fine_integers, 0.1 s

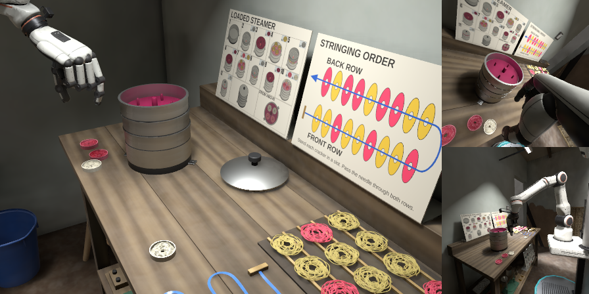R 528 166 221, 1 -1 -100, 55 -84 1, 48, tips 21 18 177, 21 114 178, 8 62 105, -14 57 93, -30 55 84. Base. Camera 98 -898 613, 59 67 -45, 75 -66 -1
52793,16618,22064,30024,8919,117,4833,2148,1809,17689,2143,11354,17829,833,6191,10515,-1371,5712,9346,-3032,5545,8428,0,0,0

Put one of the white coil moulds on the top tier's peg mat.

52168,16916,17603,30164,8858,-68,4162,2147,2147,17638,2145,10936,17780,889,6192,10464,-1377,5693,9276,-3017,5564,8426,13,17,2
